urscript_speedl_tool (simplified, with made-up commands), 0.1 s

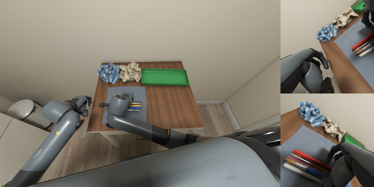R -85 609 325, 0 100 -1, 19 0 98, 9, tips 17 28 108, 26 64 109, 6 44 75, -13 41 66. L -294 576 279, -1 100 0, 4 0 -100, 12, tips 18 -27 107, 26 -66 109, 6 -44 75, -13 -40 66. Base. Head -13 56. Camera 1437, 0 83 55, 100 0 0

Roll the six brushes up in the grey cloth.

right: speedl(in_tool([0.001, 0.000, -0.025, 0.00, 0.00, 0.00]), a=5)
right: rq_move(230)
right: set_thumb([0.000, 0.000, 0.000])
right: set_index([0.000, 0.000, 0.000])
right: set_middle([0.000, 0.000, 0.000])
right: set_ring([0.000, 0.000, 0.000])
left: speedl(in_tool([0.000, 0.000, 0.000, 0.00, 0.00, 0.00]), a=5)
left: rq_move(224)
left: set_thumb([0.000, 0.000, 0.000])
left: set_index([0.000, 0.000, 0.000])
left: set_middle([0.000, 0.000, 0.000])
left: set_ring([0.000, 0.000, 0.000])
set_base([0.000, 0.000, 0.00])
set_head([0.00, 0.00])
